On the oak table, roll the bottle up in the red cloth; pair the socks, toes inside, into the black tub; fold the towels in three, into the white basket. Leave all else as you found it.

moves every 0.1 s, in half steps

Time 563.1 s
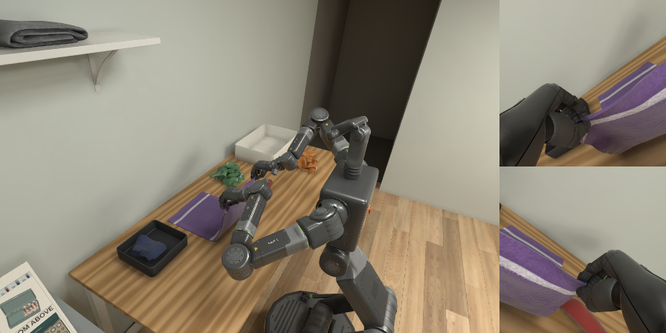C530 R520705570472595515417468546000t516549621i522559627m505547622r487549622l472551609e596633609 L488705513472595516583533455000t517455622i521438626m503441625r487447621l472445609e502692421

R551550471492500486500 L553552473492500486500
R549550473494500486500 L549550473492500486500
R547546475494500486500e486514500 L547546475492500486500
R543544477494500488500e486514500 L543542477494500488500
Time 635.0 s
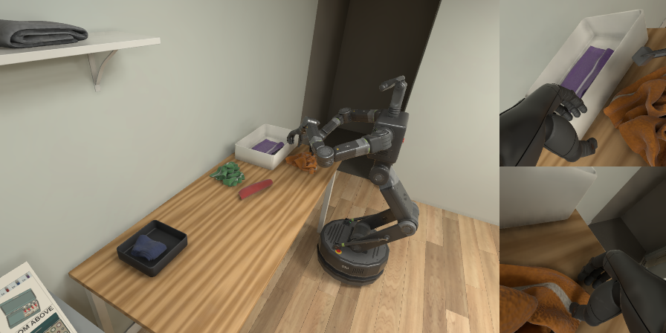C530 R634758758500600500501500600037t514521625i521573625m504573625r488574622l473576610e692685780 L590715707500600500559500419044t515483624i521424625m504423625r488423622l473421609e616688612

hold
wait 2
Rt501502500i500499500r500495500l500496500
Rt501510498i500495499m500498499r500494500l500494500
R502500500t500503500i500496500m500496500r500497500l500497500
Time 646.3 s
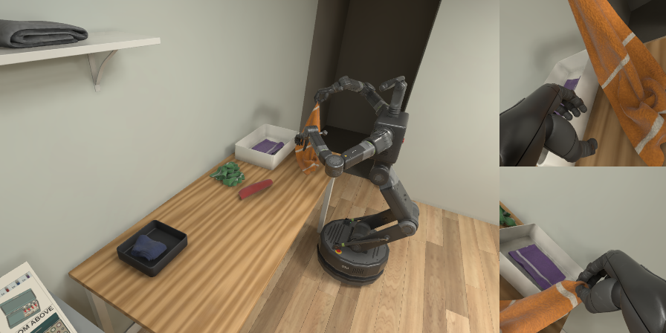C530 R631658760474596506407473524000t518550620i521559626m504554623r488551622l472553609e727640798 L601714695497598519515519403046t515483624i521423625m504423625r487422622l473420609e624690590

R494440486502498506500 L504464488510504502500
R492430486502500508500e488468484 L506460488510506502500
R492424484502500508500e486462480 L506456486512506502500i500499500m500499500
R490418482502500508500e483458476 L506454486512506500500
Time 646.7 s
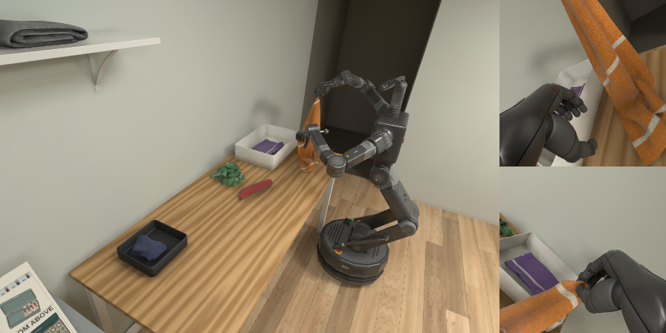C530 R629645758470595508408469523000t518550620i521559626m504554623r488551622l472553609e724635795 L601707693497597525511526404046t515484624i521423625m504422625r487422622l473420609e625688586

R490414482502500508500 L506452484514506500500
R490410482502500508500 L506450486514506502500
R490408482502500510500 L506448484514506502500t500501500r500499500
R490408480502500510500 L508448484514506502500
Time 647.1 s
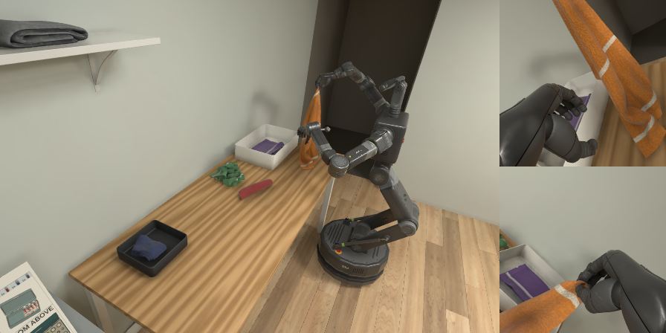C530 R626629754465593509409464523000t518550620i521559626m504554623r488551622l472553609e720627790 L602697690498594534507534406047t515484624i521422625m504422625r487422622l473420609e627686582

R490408482502500510500 L506448484514506500500
R490408482502500510500e485456464 L506448486514506502500
R490412482502500510500e487456462 L506450486514506502500i500499500m500499500l500499500
R492414484502500508500 L506452486514506502500
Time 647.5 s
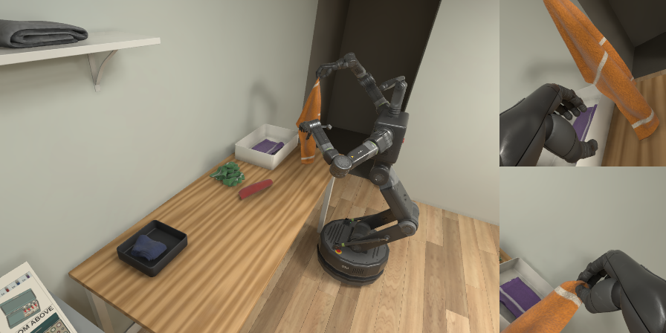C530 R623612751460591510412459522000t518550620i521559626m504554623r488551622l472553609e717619783 L602688687499590543503543410048t515485624i521422625m504422625r487421622l473419609e629685579

R494420484500500508500 L506456486514506500500
R494426486500500508500 L506458488512506500500e506490488
R494434488500500508500 L506462490510506500500t500501500r500499500l500499500
R494442490502500506500 L506466492508504502500
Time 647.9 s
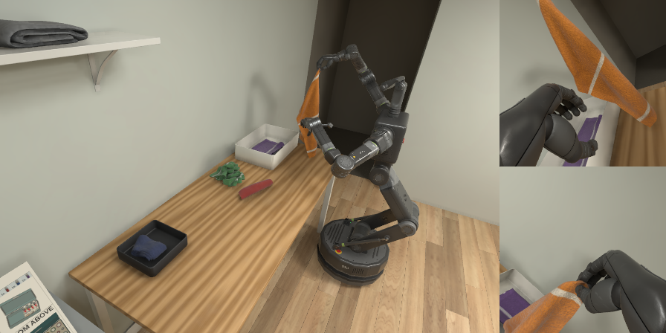C530 R621598748456589511413455522000t518550620i521559626m504554623r488551622l472553609e714613776 L603680685500586550500550414049t515485624i521421625m504421625r487421622l473419609e630683577

R496452492502500506500 L506472494508504502500
R500470496
hold
L502498502
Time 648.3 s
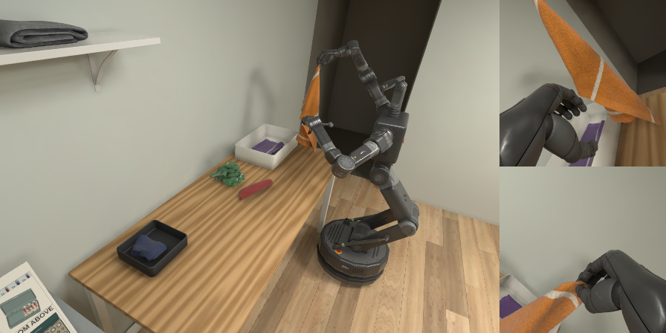C530 R620592747454588512414453521000t518550620i521559626m504554623r488551622l472553609e712610773 L603677684501585553498553415049t515486624i521421625m504421625r487420622l473418609e630683576

hold
hold
hold
hold
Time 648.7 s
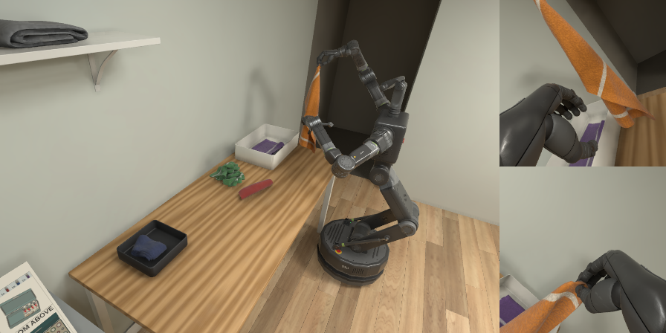C530 R620592747454588512415453521000t518550620i521559626m504554623r488551622l472553609e712611773 L603677684501585553498553415049t515486624i521421625m504421625r487420622l473418609e630683576

R504498502
hold
hold
hold
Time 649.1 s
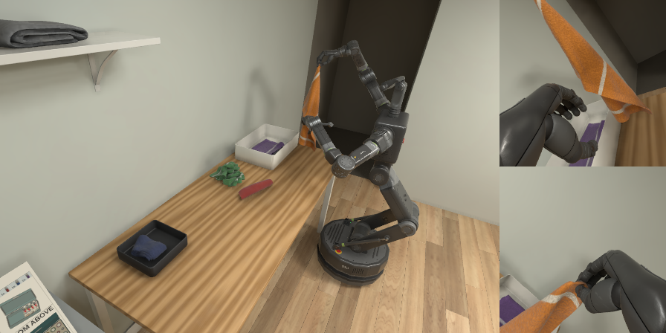C530 R620592747454588512415453521000t518550620i521559626m504554623r488551622l472553609e712611773 L603677684501585553498553415049t515486624i521421625m504421625r487420622l473418609e630683576

hold
hold
hold
hold
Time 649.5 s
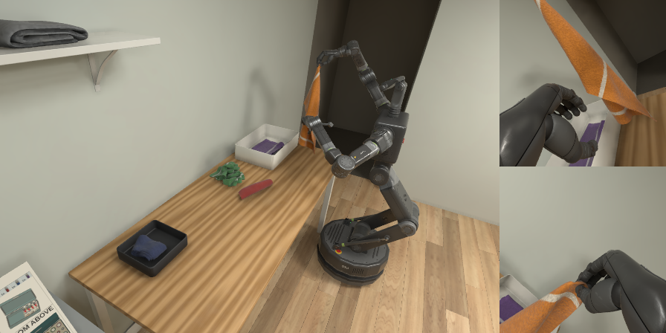C530 R620592747454588512415453521000t518550620i521559626m504554623r488551622l472553609e712611773 L603677684501585553498553415049t515486624i521421625m504421625r487420622l473418609e630683576

hold
hold
hold
hold
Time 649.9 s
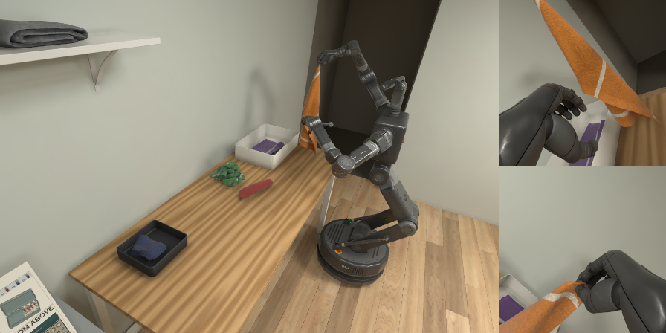C530 R620592747454588512415453521000t518550620i521559626m504554623r488551622l472553609e712611773 L603677684501585553498553415049t515486624i521421625m504421625r487420622l473418609e630683576

hold
hold
hold
hold
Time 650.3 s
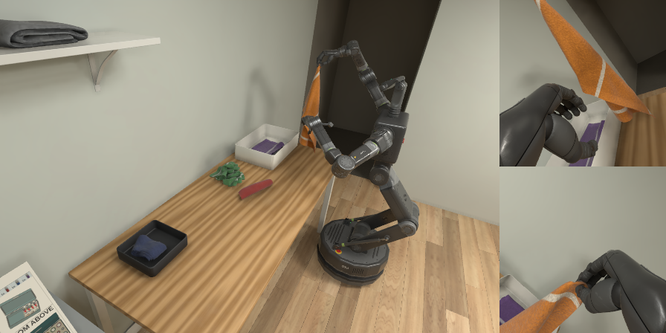C530 R620592747454588512415453521000t518550620i521559626m504554623r488551622l472553609e712611773 L603677684501585553498553415049t515486624i521421625m504421625r487420622l473418609e630683576

hold
hold
hold
hold
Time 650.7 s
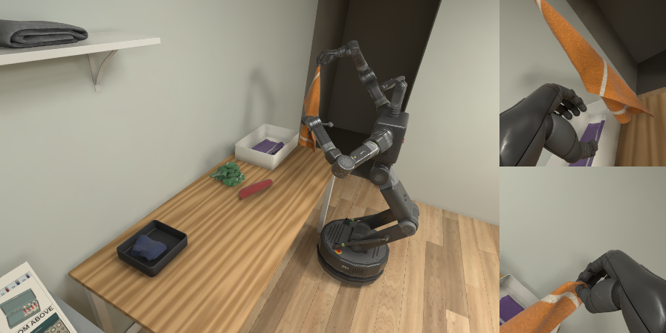C530 R620592747454588512415453521000t518550620i521559626m504554623r488551622l472553609e712611773 L603677684501585553498553415049t515486624i521421625m504421625r487420622l473418609e630683576

hold
hold
hold
hold
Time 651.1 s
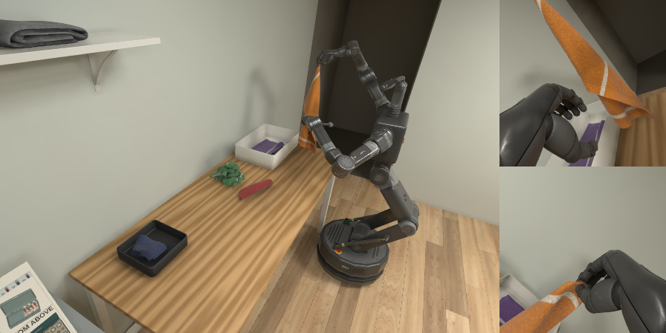C530 R620592747454588512415453521000t518550620i521559626m504554623r488551622l472553609e712611773 L603677684501585553498553415049t515486624i521421625m504421625r487420622l473418609e630683576

hold
hold
hold
hold
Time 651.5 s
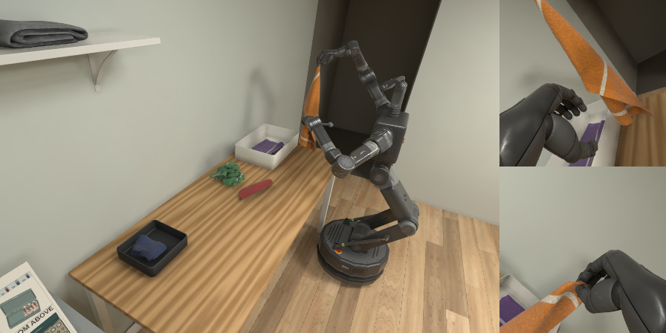C530 R620592747454588512415453521000t518550620i521559626m504554623r488551622l472553609e712611773 L603677684501585553498553415049t515486624i521421625m504421625r487420622l473418609e630683576

hold
hold
hold
hold
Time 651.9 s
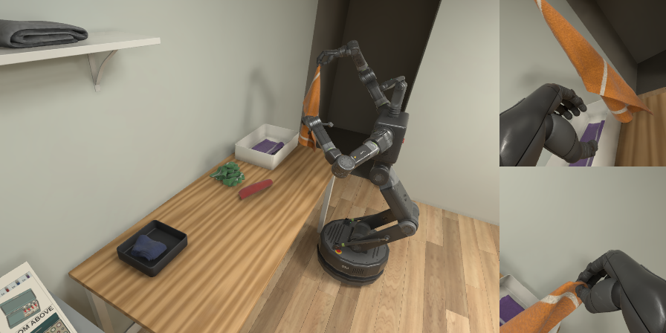C530 R620592747454588512415453521000t518550620i521559626m504554623r488551622l472553609e712611773 L603677684501585553498553415049t515486624i521421625m504421625r487420622l473418609e630683576

hold
hold
hold
hold
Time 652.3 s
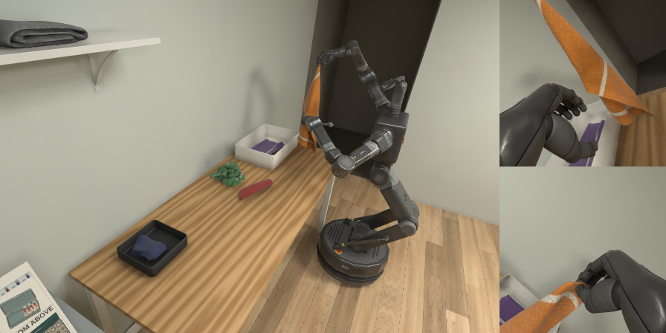C530 R620592747454588512415453521000t518550620i521559626m504554623r488551622l472553609e712611773 L603677684501585553498553415049t515486624i521421625m504421625r487420622l473418609e630683576

hold
hold
hold
hold
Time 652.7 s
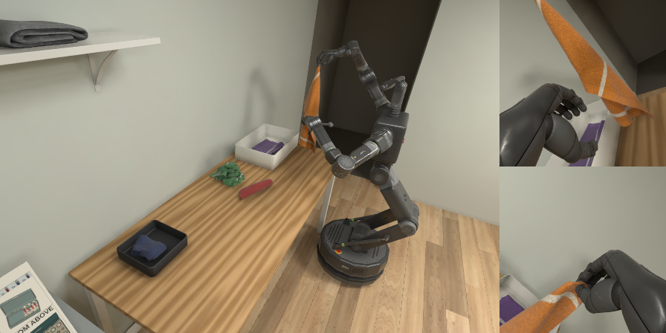C530 R620592747454588512415453521000t518550620i521559626m504554623r488551622l472553609e712611773 L603677684501585553498553415049t515486624i521421625m504421625r487420622l473418609e630683576

hold
hold
hold
hold
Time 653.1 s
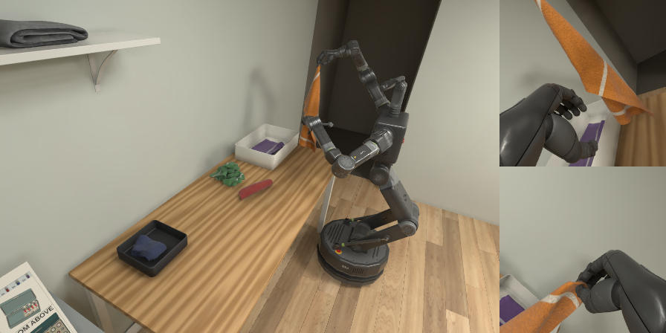C530 R620592747454588512415453521000t518550620i521559626m504554623r488551622l472553609e712611773 L603677684501585553498553415049t515486624i521421625m504421625r487420622l473418609e630683576

hold
hold
hold
hold
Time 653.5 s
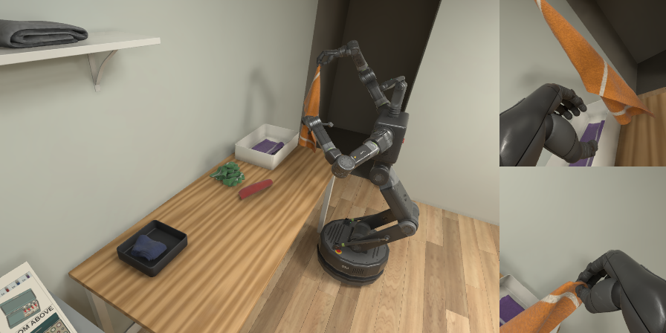C530 R620592747454588512415453521000t518550620i521559626m504554623r488551622l472553609e712611773 L603677684501585553498553415049t515486624i521421625m504421625r487420622l473418609e630683576

hold
hold
hold
hold
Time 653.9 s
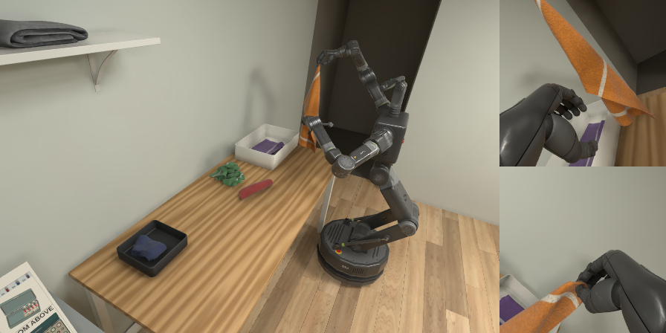C530 R620592747454588512415453521000t518550620i521559626m504554623r488551622l472553609e712611773 L603677684501585553498553415049t515486624i521421625m504421625r487420622l473418609e630683576

hold
hold
hold
hold
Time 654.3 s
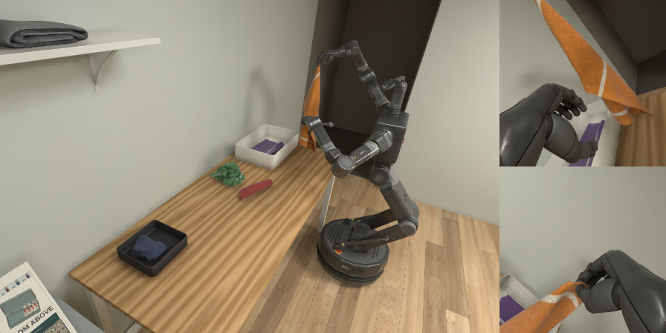C530 R620592747454588512415453521000t518550620i521559626m504554623r488551622l472553609e712611773 L603677684501585553498553415049t515486624i521421625m504421625r487420622l473418609e630683576

hold
hold
hold
hold
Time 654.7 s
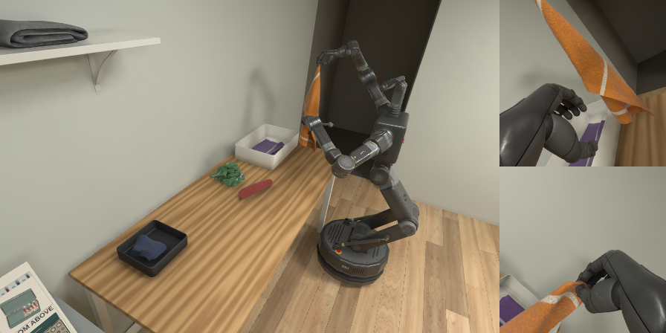C530 R620592747454588512415453521000t518550620i521559626m504554623r488551622l472553609e712611773 L603677684501585553498553415049t515486624i521421625m504421625r487420622l473418609e630683576

hold
hold
hold
hold
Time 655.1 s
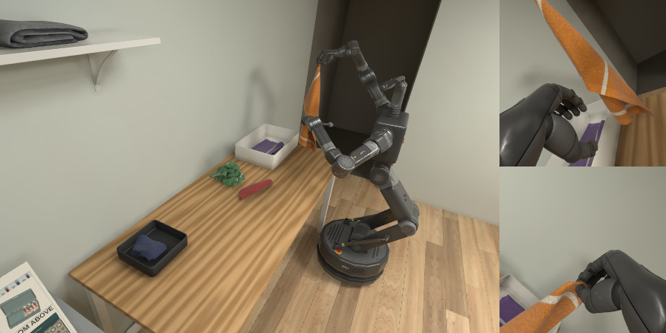C530 R620592747454588512415453521000t518550620i521559626m504554623r488551622l472553609e712611773 L603677684501585553498553415049t515486624i521421625m504421625r487420622l473418609e630683576

hold
hold
hold
hold
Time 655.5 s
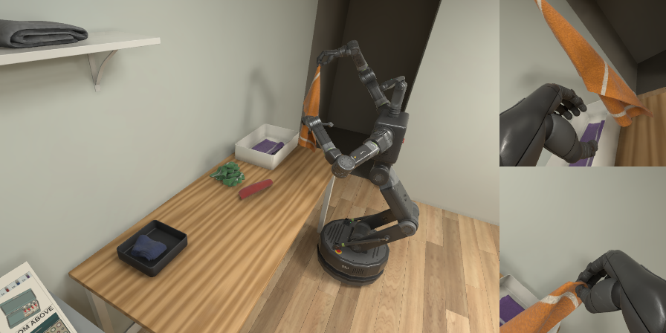C530 R620592747454588512415453521000t518550620i521559626m504554623r488551622l472553609e712611773 L603677684501585553498553415049t515486624i521421625m504421625r487420622l473418609e630683576

hold
hold
hold
hold
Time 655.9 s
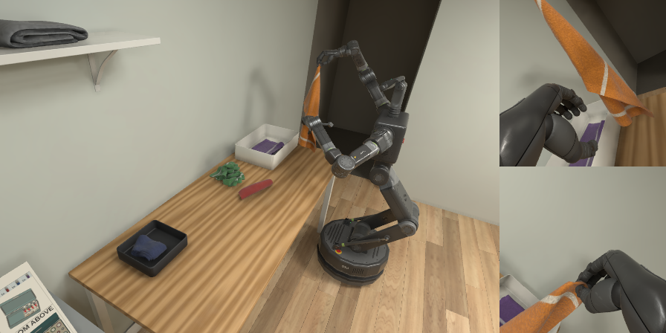C530 R620592747454588512415453521000t518550620i521559626m504554623r488551622l472553609e712611773 L603677684501585553498553415049t515486624i521421625m504421625r487420622l473418609e630683576

R510498508500494500500 L502498500
R514498514500488500500 L502500496498498500500
R520498520500482500500 L502504494
R522500522500480500500 L502504494
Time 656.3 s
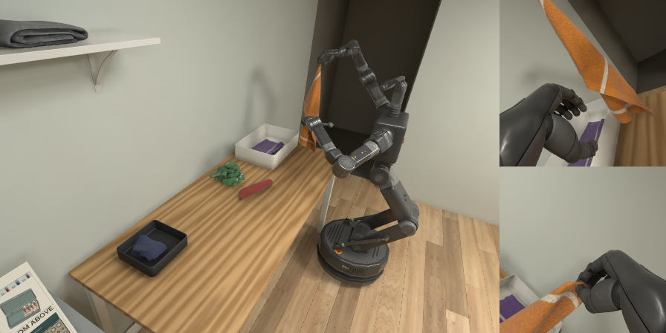C530 R622592749454588508413453514000t518550620i521559626m504554623r488551622l472553609e714612776 L603677683500585553499553415049t515486624i521421625m504421625r487420622l473418609e631683576

R525498525500476500500 L502506492498500500500
R525500527500474498500 L500506492
R527500529500472498500e519520528 L500506490498500500500
R529500529500472500500 L500506490498498500500
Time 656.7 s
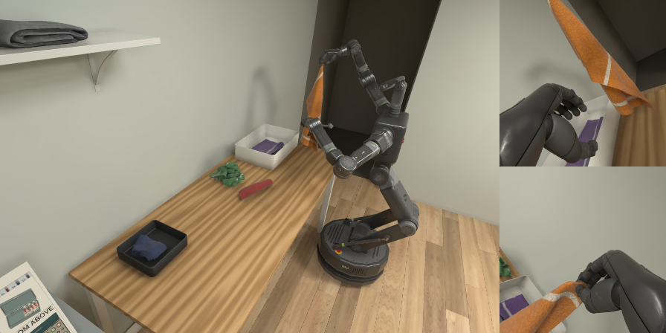C530 R626592754454589501411454499000t518550620i521559626m504554623r488551622l472553609e716617781 L602679681500586552499552414049t515486624i521421625m504421625r487420622l473418609e632682574

R529500529500470500500 L500508490
R529500529498470498500 L500508490496498500500
R529500529498470498500 L500508488
R527500527500470498500 L500508488
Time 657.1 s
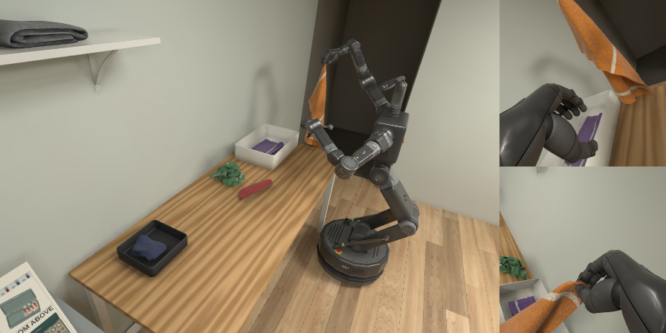C530 R631593759455589491413454482000t518550620i521559626m504554623r488551622l472553609e718621785 L602681679500587550500550413049t515486624i521421625m504421625r487420622l473418609e633682572

R525500527500470500500 L500510486498500500500
R523502524500472498500 L500510486496498500500
R520502520500472498500 L498510486
R518502516500474498500 L498510488496498500500
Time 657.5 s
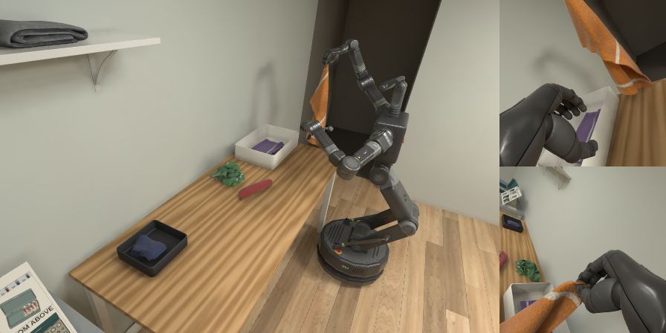C530 R635593763459589483417455466000t518550620i521559626m504554623r488551622l472553609e718624787 L601683677500587549501549413049t515486624i521421625m504421625r487420622l473418609e635681570

R514502512500476498500 L498510488
R510504508500478498500 L498512486496498500500
R506508504500482498500 L500512486
R504514500502484498500 L500512486496498500500
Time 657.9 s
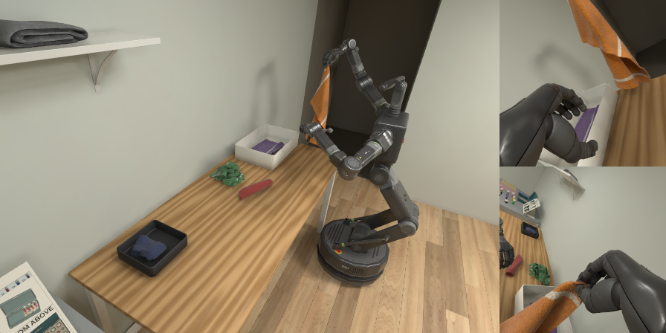C530 R636595764462590478422456455000t518550620i521559626m504554623r488551622l472553609e715625787 L601686674499588547502547412049t515486624i521421625m504421625r487420622l473418609e637680568

R504522498502486496500 L500512486496498500500
R504530496502486496500 L498512484496498500500
R502536496504488496500 L498514484496498500500
R502540496504488496500e500520512 L496514484496498500500
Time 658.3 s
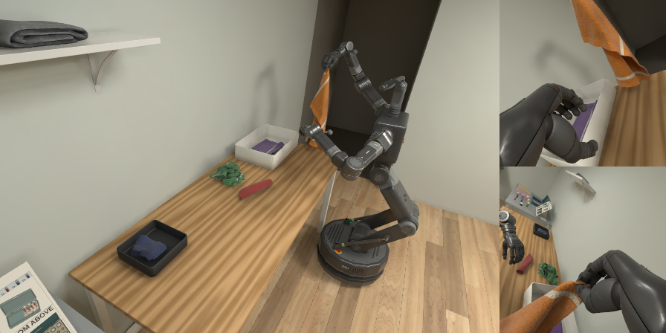C530 R636601763467591477425459447000t518550620i521559626m504554623r488551622l472553609e714629788 L600689671499590544503544410049t515486624i521421625m504421625r487420622l473418609e638679566

R502542498504488494500e498520510 L498514486496496500500
R500542496504488494500e500520510 L498514486496496500500
R498540492504488494500 L498514486496498500500
R494540486504488496500 L498514484496498500500
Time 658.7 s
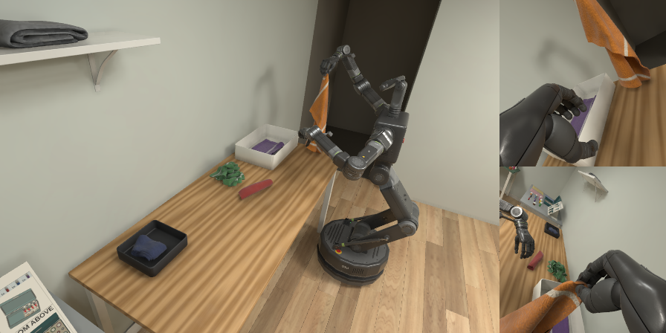C530 R636609762472593477428464441000t518550620i521559626m504554623r488551622l472553609e714632790 L599692668498591542505542409049t515486624i521421625m504421625r487420622l473418609e640678564

R490544478504486494500 L496514484
R485546470506486494500 L496514484496498500500
R481546462506488494500 L496514486
R477546459506488494500 L496512486498498500500
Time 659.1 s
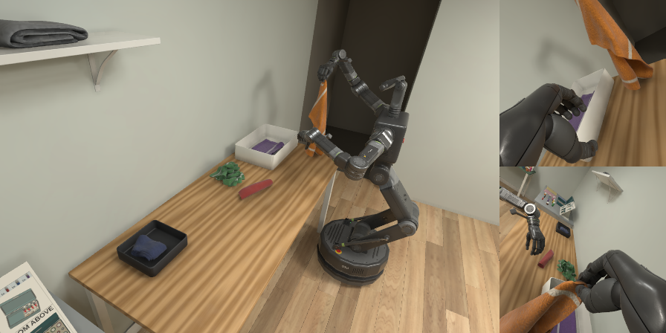C530 R632619756477595478432469433000t518550620i521559626m504554623r488551622l472553609e710636790 L597695665498592540506540409049t515486624i521421625m504421625r487420622l473418609e642677563

R475548455506488494500 L498512486498498500500
R473550453508488494500 L498512486496498500500
R473550451508490494500 L498514486
R473550451508492494500 L498512488498498500500
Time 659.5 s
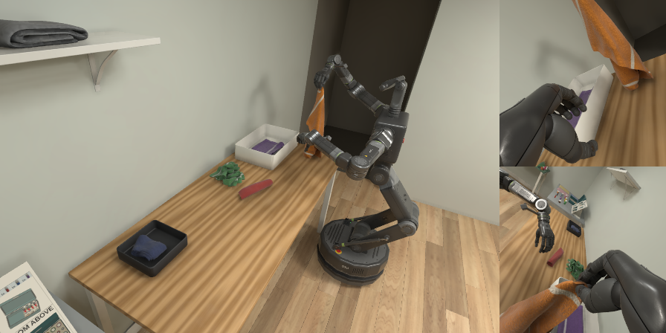C530 R627629747483597481436475427000t518550620i521559626m504554623r488551622l472553609e704640788 L596698662497592539507539408049t515486624i521421625m504421625r487420622l473418609e643675561

R473550453506492494500e478510486 L498512488498498500500
R475548455506492496500e478510486 L498510488l500501500
R477548457506492496500 L498510488498498500500
R477550457506494496500 L500510490t500499500r500501500
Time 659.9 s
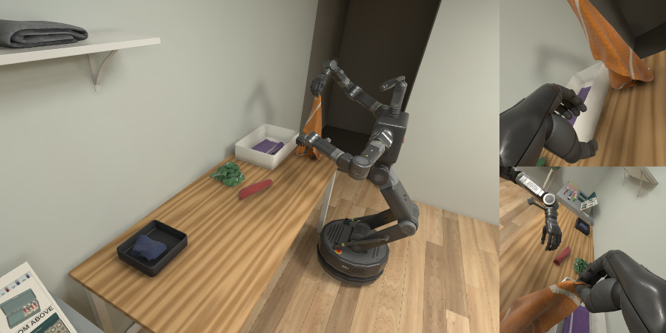C530 R622637739487598484439480423000t518550620i521559626m504554623r488551622l472553609e699642785 L595700660497593538508538408049t515486624i521421625m504421625r487420622l473419609e645674560

R475554457506494494500 L500510490496498500500m500501500
R475554455506494496500 L500510488m500501500l500501500
R473556453506496496500 L498510488t501495500i500502500
R475554453506496496500 L500510488498500500500t500499500i500501500m500501500r500501500
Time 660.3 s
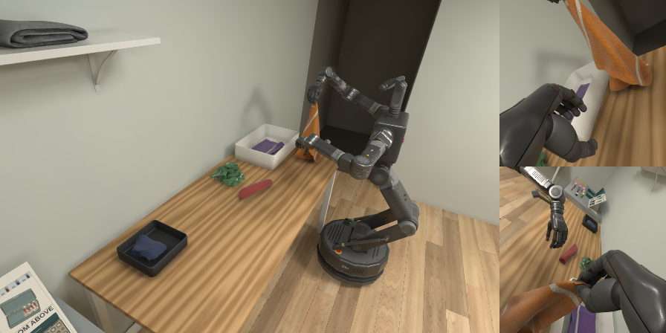C530 R616650729491599488441486420000t518550620i521559626m504554623r488551622l472553609e694646781 L595703657497593536509536407046t515483624i521422625m504422625r487421622l472420609e646673559

R475554455506496496500 L500510490t500494500i500503500m500502500
R475550457506496496500 L500508490t500501500i500499500m500501500r500501500l500501500
R477548459506496496500 L500506492498498500500i500501500m500501500r500501500
R481544462506496498500e477506476 L500506492t500502500r500501500l500501500
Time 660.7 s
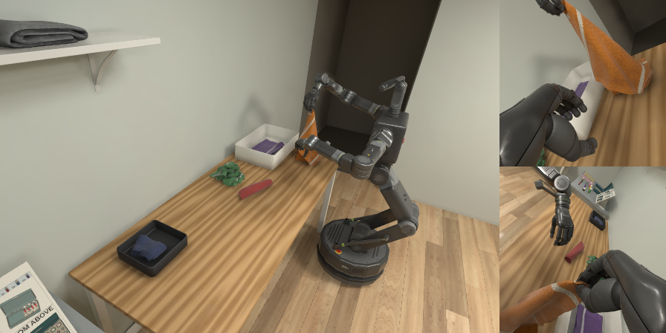C530 R611660721495600492443491418000t518550620i521559626m504554623r488551622l472553609e688649776 L594705655497594535510535407045t515483624i521423625m504423625r487422622l472420609e646672558

R483536468504496498500 L500506494
R487528474504498498500 L502504494
R494516484
hold
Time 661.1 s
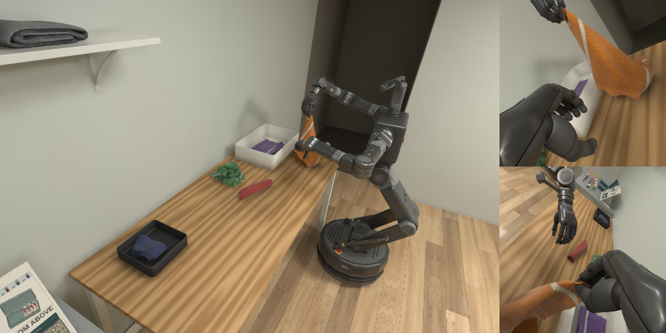C530 R608665716496600495444493417000t518550620i521559626m504554623r488551622l472553609e684650773 L594706654497594535510535407044t515483624i521424625m504423625r488423622l472421609e647671558

L502498502
R504498502
hold
hold
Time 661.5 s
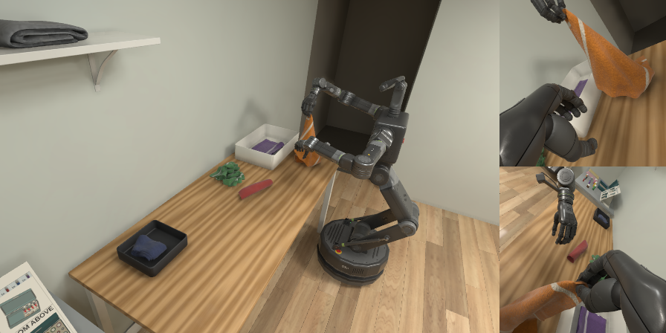C530 R608665717496600494444493418000t518550620i521559626m504554623r488551622l472553609e684650773 L594707654497594535510535407044t515483624i521424625m504423625r488423622l472421609e647671558

hold
hold
hold
hold
